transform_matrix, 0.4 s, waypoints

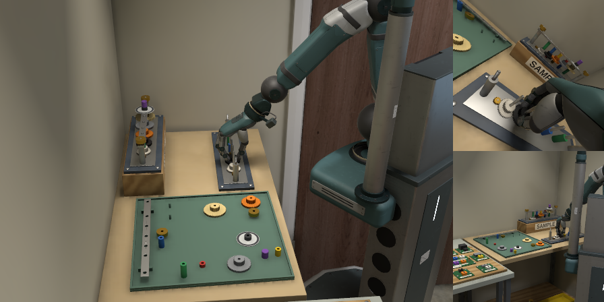R 334 307 842, 0 0 -100, 69 72 0, 17, tips 14 30 125, 24 61 125, 6 63 125. Base. Camera -689 1231 1641, 65 -57 -49, -66 -75 0
matrix: -0.722 0.692 0.003 0.334 0.692 0.722 0.001 0.307 -0.002 0.003 -1.000 0.842; gripper: 0.017; thumb: 0.014 0.030 0.125; index: 0.024 0.061 0.125; middle: 0.006 0.063 0.125
base: 0.000 0.000 0.000

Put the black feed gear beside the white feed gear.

matrix: -0.722 0.692 0.004 0.334 0.692 0.722 0.001 0.307 -0.003 0.004 -1.000 0.842; gripper: 0.033; thumb: 0.015 0.022 0.124; index: 0.024 0.071 0.125; middle: 0.006 0.072 0.125
